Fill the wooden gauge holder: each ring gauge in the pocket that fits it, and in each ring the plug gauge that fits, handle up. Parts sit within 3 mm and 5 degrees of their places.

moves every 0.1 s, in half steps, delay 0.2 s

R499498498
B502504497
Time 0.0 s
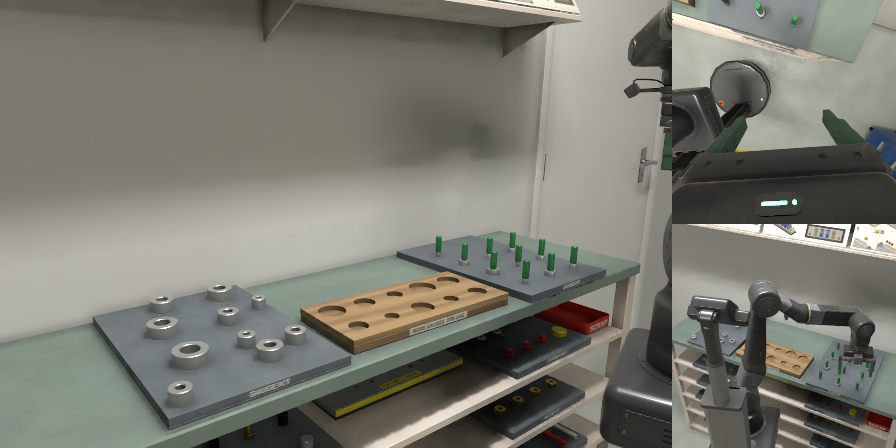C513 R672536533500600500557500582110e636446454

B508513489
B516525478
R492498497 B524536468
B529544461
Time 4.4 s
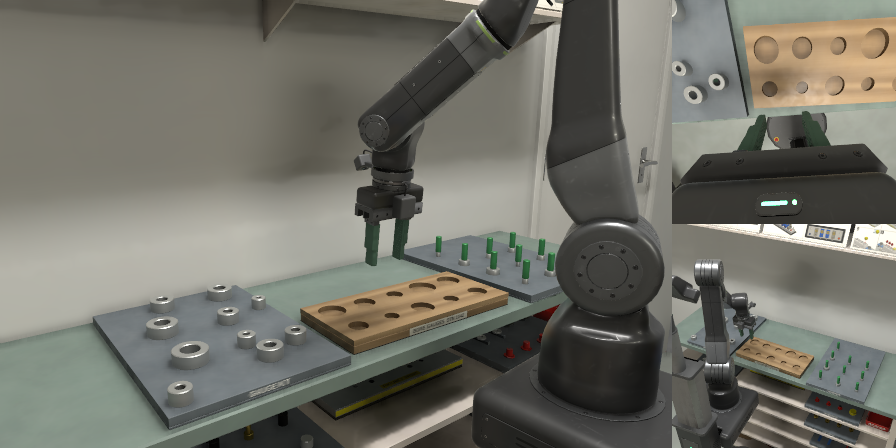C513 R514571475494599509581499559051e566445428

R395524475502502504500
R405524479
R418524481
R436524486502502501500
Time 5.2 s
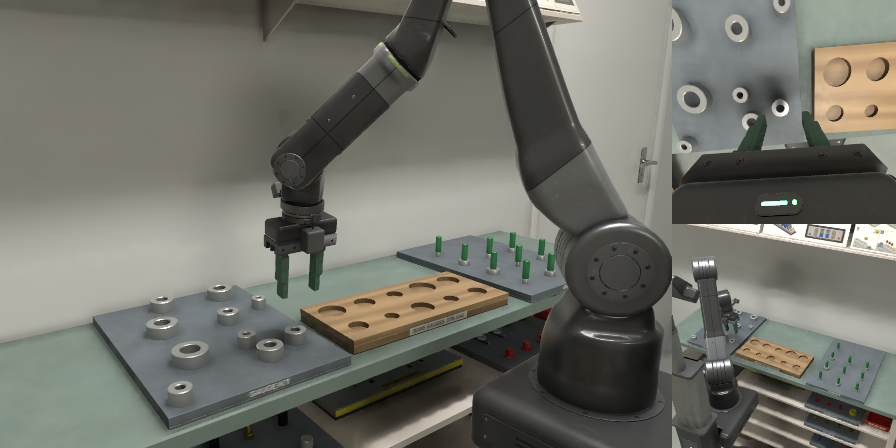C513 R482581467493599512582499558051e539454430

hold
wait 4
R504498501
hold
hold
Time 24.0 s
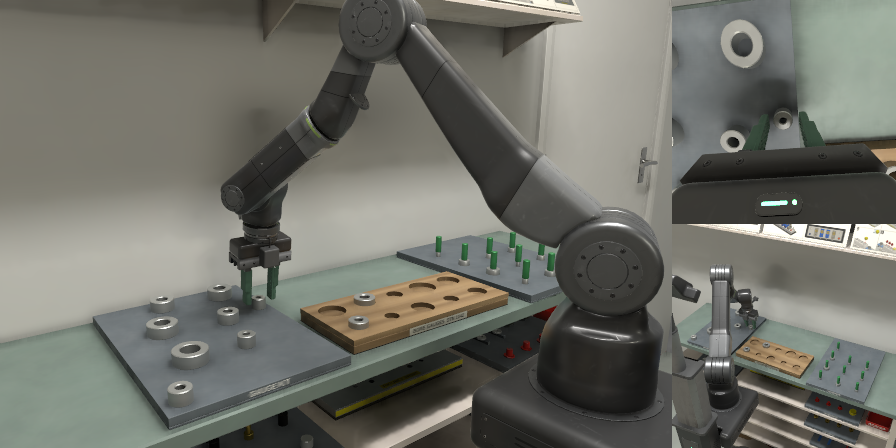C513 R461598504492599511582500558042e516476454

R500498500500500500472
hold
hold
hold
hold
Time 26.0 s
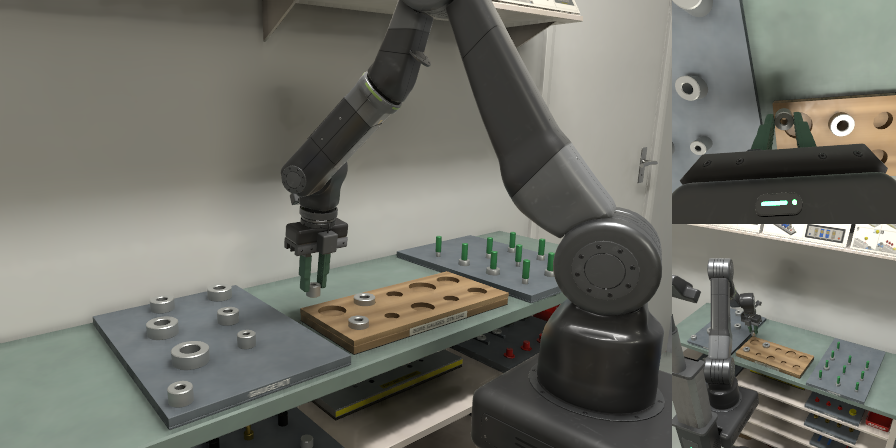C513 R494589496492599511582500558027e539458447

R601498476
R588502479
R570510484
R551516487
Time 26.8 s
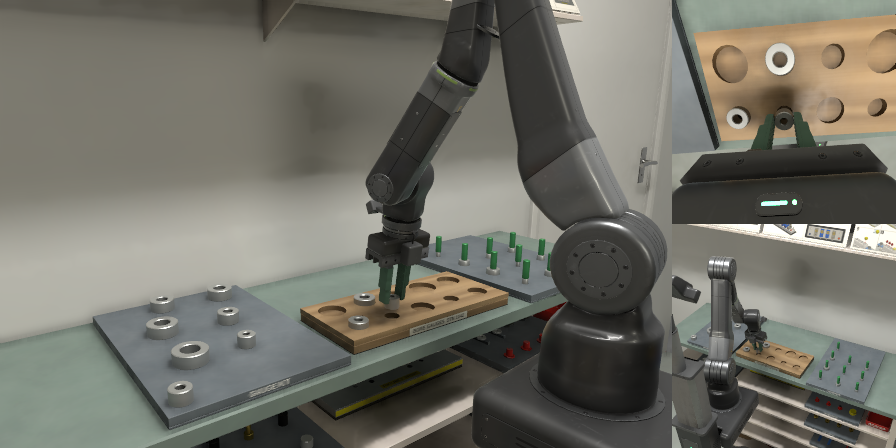C513 R525593489492599511582500558027e550453446

hold
hold
R501498498
hold
hold
R500498497
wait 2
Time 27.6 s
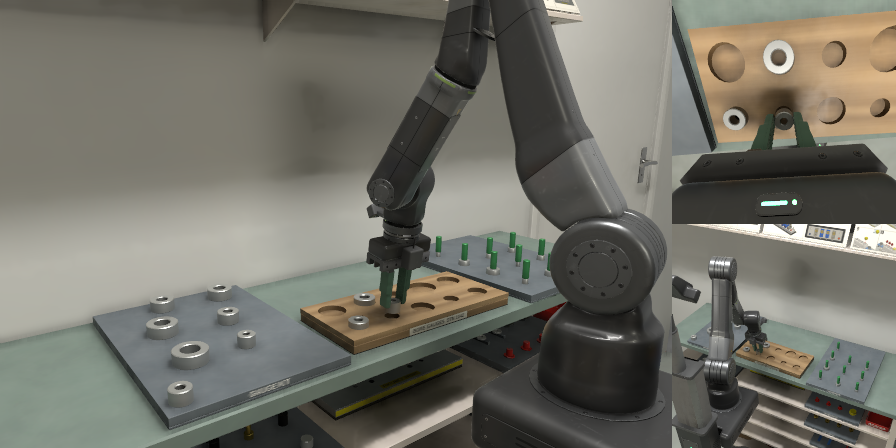C513 R525594489492599511582500558027e549453446

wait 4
R502502501
R502506501
R500510500
R501510498
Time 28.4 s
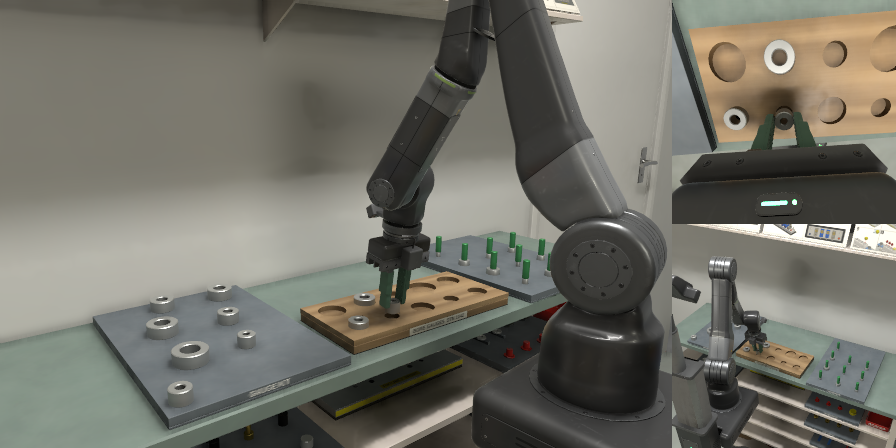C513 R525594489492599511582500558027e549453447

R501510498
R501510498
R501512498
R503510500
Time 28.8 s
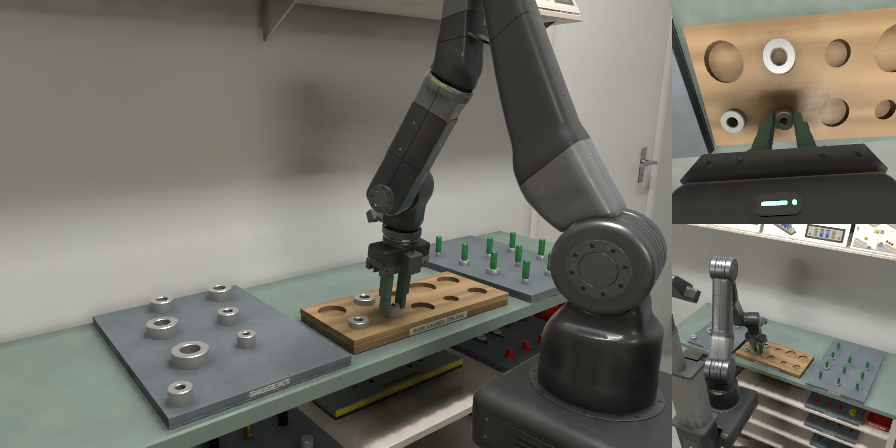C513 R525597489492599511582500558027e546455449

R502508501
hold
hold
R500498500
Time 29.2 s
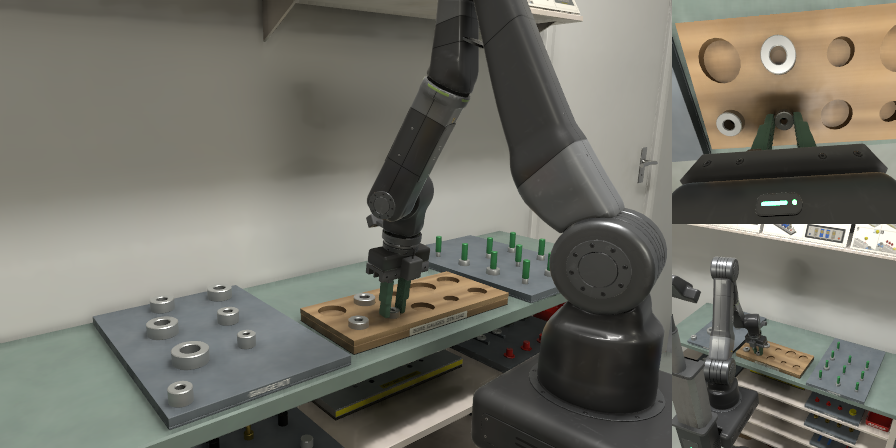C513 R525599489492599511582500558027e545456450

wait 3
R503500500500500500510
R503500500500500500509
hold
hold
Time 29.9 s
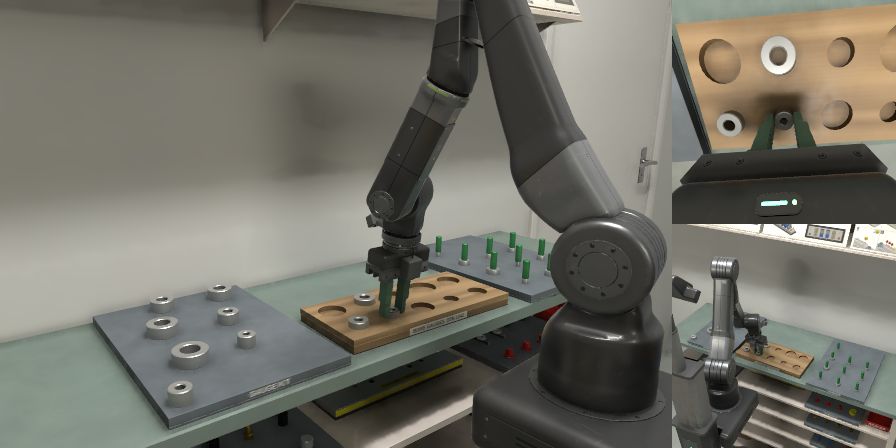C513 R525599489492599511582500558027e545456450

R501498498
R501492498
R500484497
R493470495
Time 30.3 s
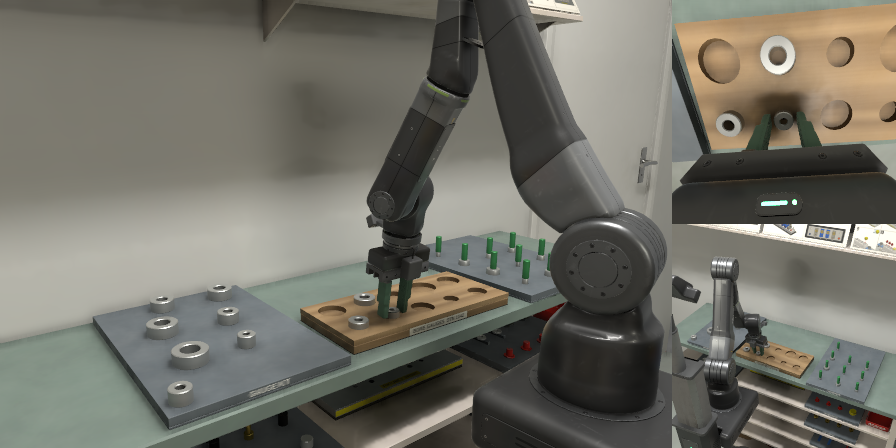C513 R525598489492599511582500558036e546455449

R486456492500500500509
R463460483
R438472473
R418484464
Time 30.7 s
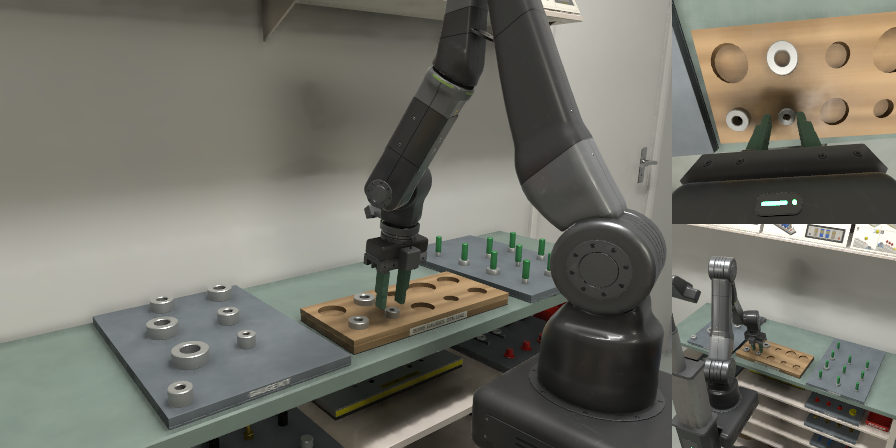C513 R522591488492599511582500558036e550452443

R407492461
R404500459
R404502459
R404500459
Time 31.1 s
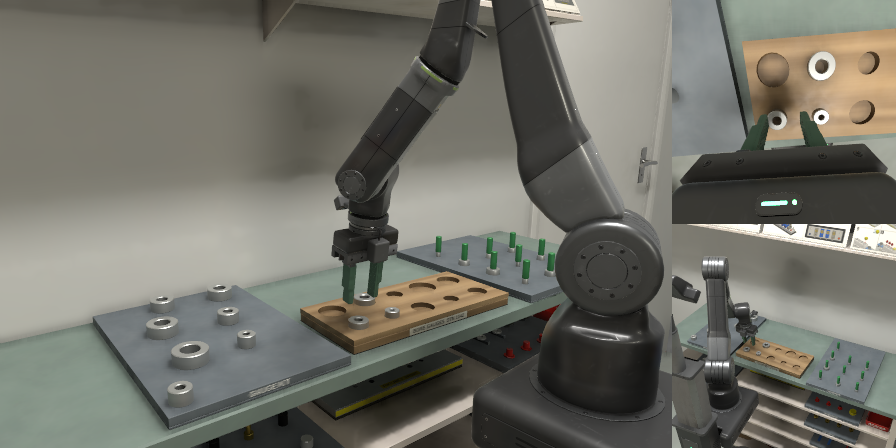C513 R502589479493599512582499558045e543453438

R405498457
R405498457
R408498460
R418500464
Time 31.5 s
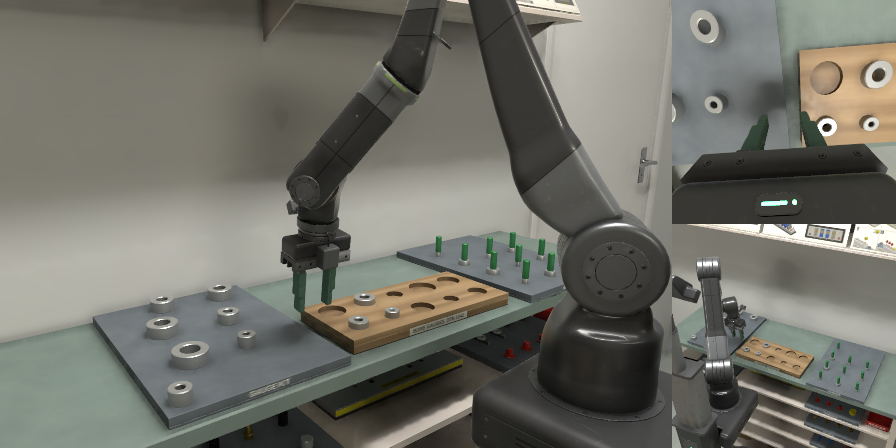C513 R483589471493599512582499558045e533458433

R429502469
R444508475
R457512482
R474514489
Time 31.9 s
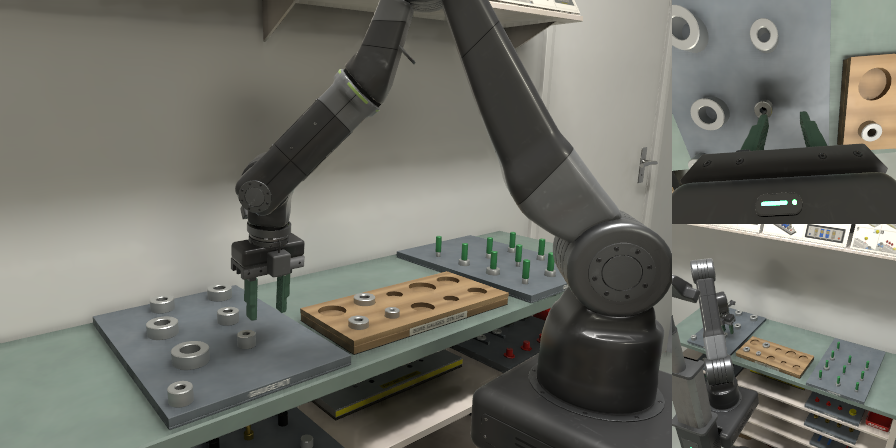C513 R466589464493599511582499558045e524463430

R491512496
R498506499
R503502500
hold
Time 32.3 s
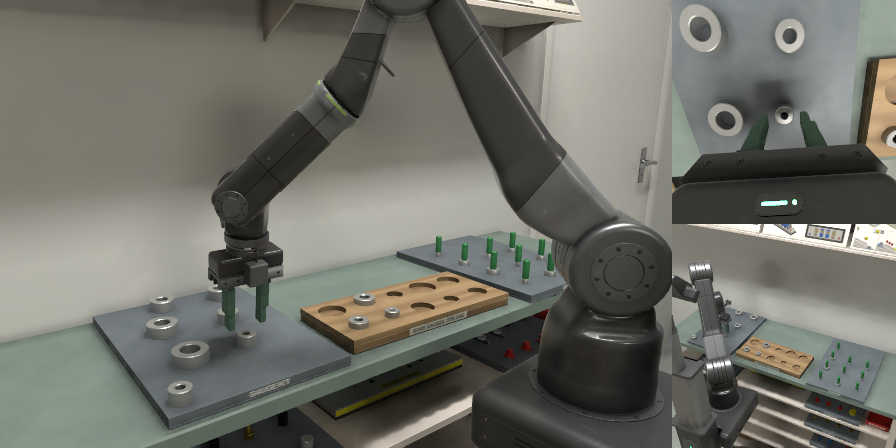C513 R461592462493599511582500558045e521465430

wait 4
R504498501
hold
hold
hold
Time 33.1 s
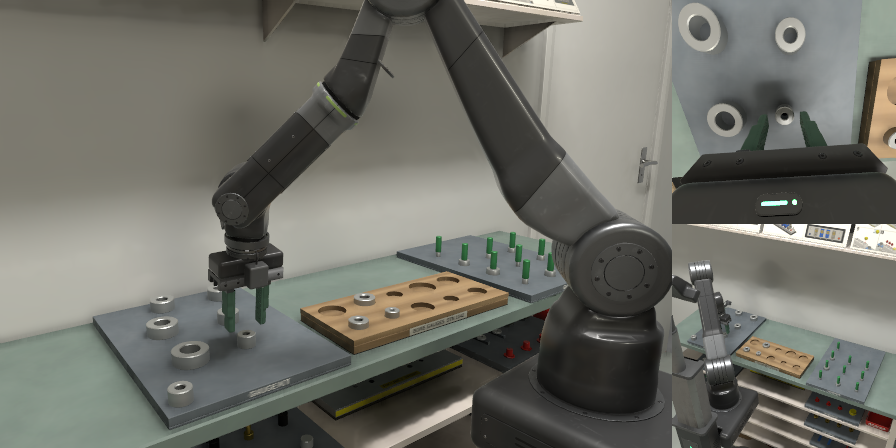C513 R461593462492599511582500558045e521465430

R503502500
R504510501
R504518501
R502522501
R502518501
